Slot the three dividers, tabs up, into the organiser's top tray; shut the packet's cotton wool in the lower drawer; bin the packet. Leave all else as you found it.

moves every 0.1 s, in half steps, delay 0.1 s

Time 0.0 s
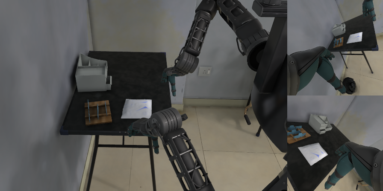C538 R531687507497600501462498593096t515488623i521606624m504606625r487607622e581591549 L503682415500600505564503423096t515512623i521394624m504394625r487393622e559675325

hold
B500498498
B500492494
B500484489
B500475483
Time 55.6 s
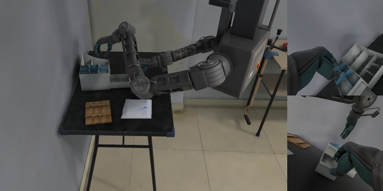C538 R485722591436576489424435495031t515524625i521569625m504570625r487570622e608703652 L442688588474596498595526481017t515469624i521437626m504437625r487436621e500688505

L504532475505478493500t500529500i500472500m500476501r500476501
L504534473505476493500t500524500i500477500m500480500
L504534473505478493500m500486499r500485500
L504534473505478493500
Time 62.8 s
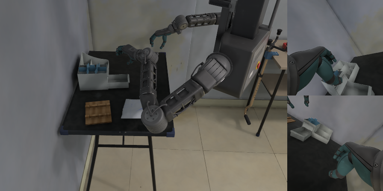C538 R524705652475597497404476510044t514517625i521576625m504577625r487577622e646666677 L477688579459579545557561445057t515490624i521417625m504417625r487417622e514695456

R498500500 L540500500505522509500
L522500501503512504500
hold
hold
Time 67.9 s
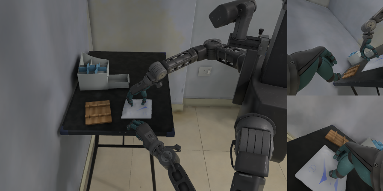C538 R493732529497600494401497490044t514517625i521576625m504577625r487577622e597673578 L494710455448558563537582456027t516472623i521431624m504428624r487428622e565712332

R500522498 L498500500500502500500t499507502i500496501m500499501
hold
L500500500
Rt501499499
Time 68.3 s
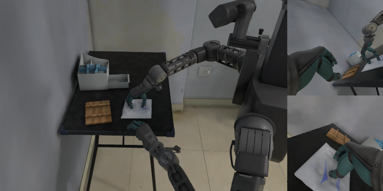C538 R492735529497600494401496490044t514517625i521576625m504576625r487577622e597675577 L494710455448557564536582456033t515476624i521429625m504428625r487428622e567713332

hold
Ri500501500
R504502487t501499500 L504510501502504502500
R512504468500498500500m500501500 L512526502507510503500
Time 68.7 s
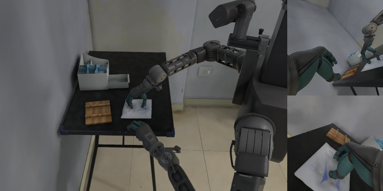C538 R492735528497600494401496490045t515517624i521577625m504577625r487577622e597675577 L494710455448557564536582456034t514478624i521428625m504428625r487428622e567713332

R519504449500496500500 L521546505511518505500
R522504442t501499501 L529558508515524508500
R521502438500496500500 L532566510518528510500
R522502440e485502492 L532570510517530508500
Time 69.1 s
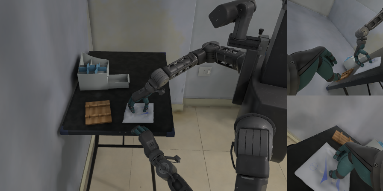C538 R495735519497600494401496489045t515517624i521577625m504577625r487577622e596676576 L499720457455549575526587459034t514478625i521428625m504428625r487428622e576720336

R521504438 L532568510517530508500
R521504438500498498500m500501501 L530566510517528508500
R523504438500496498500 L526558510515526508500e508526541
R522504440500496500500 L522546509513522506500e499520535
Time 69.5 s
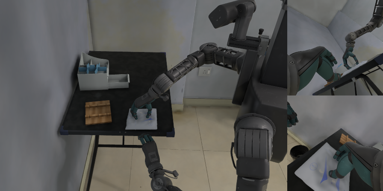C538 R500735506497600494401496487044t515517624i521577625m504577625r487577622e592677574 L505733459470536588513593466034t515478625i521428625m504428625r487428622e583727345

R520504443500496500500t500498500 L515530506508514503500
R520504445
R516504457 L502502498500502500500
R509504478500498500500
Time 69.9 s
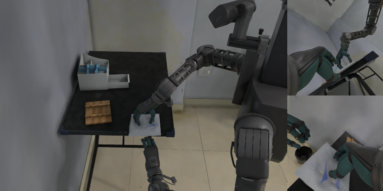C538 R503735495497600495401496485045t515517624i521577625m504577625r487577622e588679571 L508738461476531592508595470034t515478625i521428625m504428625r487428622e583730350

Rt501498500
hold
hold
Rt500497500
L498502512
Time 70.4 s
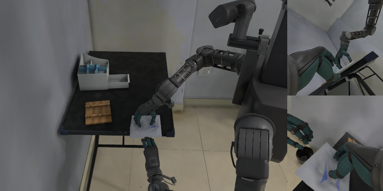C538 R504735494497600495401496484045t515517624i521577625m504577625r487577622e587680571 L508738460477531592508595470034t515478625i521428625m504428625r487428622e583730349

L491504534
L485504553
R502502500m500502500 L482504559
Rt501498501 L484504557
